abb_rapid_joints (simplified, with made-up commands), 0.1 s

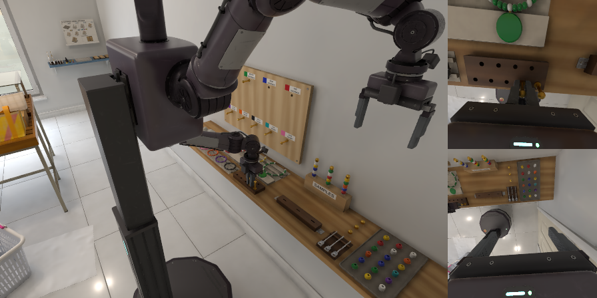R joints 4 139 -11 100 -74 47 100, 370 -506 522, 0 0 -100, 0 -100 0, 110. L joints 6 -4 -33 76 -2 -83 35, 419 -2 33, 0 0 -100, 0 -100 0, 12. Torso joints 881. Base. Camera -214 -731 793, 48 71 -51, 82 -57 -2
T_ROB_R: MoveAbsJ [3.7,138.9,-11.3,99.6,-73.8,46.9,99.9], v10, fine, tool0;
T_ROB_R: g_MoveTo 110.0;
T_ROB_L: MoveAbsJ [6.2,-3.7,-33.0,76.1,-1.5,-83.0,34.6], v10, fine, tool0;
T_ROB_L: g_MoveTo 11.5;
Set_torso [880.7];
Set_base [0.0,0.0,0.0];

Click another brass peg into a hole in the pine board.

T_ROB_L: MoveAbsJ [6.0,-3.6,-32.9,77.4,-1.5,-84.1,34.5], v60, fine, tool0;
T_ROB_L: g_MoveTo 0.2;
Set_base [-0.1,0.0,0.0];
